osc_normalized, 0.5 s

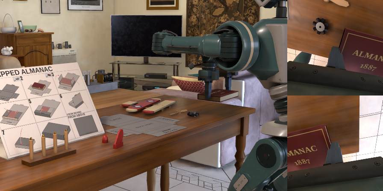R 470 -163 89, 0 -3 -100, 33 -94 2, 0. L 404 22 88, -1 3 -100, 34 -94 -3, 0. Base. Camera -1114 1332 445, 83 -53 -18, -54 -84 0

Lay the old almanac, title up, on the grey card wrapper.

[-0.099, 0.720, -0.024, 0.000, 0.000, 0.000, 0.98, -0.102, 0.724, -0.019, -0.005, 0.004, 0.002, 1.00, 0.000, 0.000, 0.000]
